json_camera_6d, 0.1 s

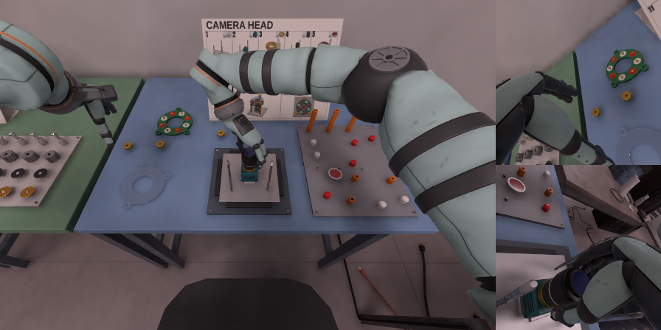R 5 -24 512, -1 58 81, 67 61 -43, 51, tips 13 7 104, 20 71 106, 6 72 105. L -285 -84 429, 0 58 82, 34 77 -54, 81, tips 13 10 103, 18 -89 104, 3 -90 105. Base. Head 0 48. Camera 509, 0 -58 -82
{"right": {"position": [0.005, -0.024, 0.512], "rotation": [0.744, -0.539, 0.396, 0.668, 0.610, -0.425], "gripper": 0.051, "thumb": [0.013, 0.007, 0.104], "index": [0.020, 0.071, 0.106], "middle": [0.006, 0.072, 0.105]}, "left": {"position": [-0.285, -0.084, 0.429], "rotation": [0.939, -0.282, 0.198, 0.345, 0.767, -0.541], "gripper": 0.081, "thumb": [0.013, 0.010, 0.103], "index": [0.018, -0.089, 0.104], "middle": [0.003, -0.090, 0.105]}, "base": [0.000, 0.000, 0.000], "head": [-0.001, 0.839]}

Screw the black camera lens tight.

{"right": {"position": [0.005, -0.023, 0.512], "rotation": [0.368, -0.757, 0.540, 0.930, 0.306, -0.205], "gripper": 0.052, "thumb": [0.012, 0.007, 0.104], "index": [0.020, 0.071, 0.106], "middle": [0.006, 0.072, 0.105]}, "left": {"position": [-0.285, -0.084, 0.428], "rotation": [0.939, -0.282, 0.199, 0.345, 0.767, -0.541], "gripper": 0.081, "thumb": [0.013, 0.010, 0.103], "index": [0.018, -0.089, 0.104], "middle": [0.003, -0.090, 0.105]}, "base": [0.000, 0.000, 0.000], "head": [-0.002, 0.837]}
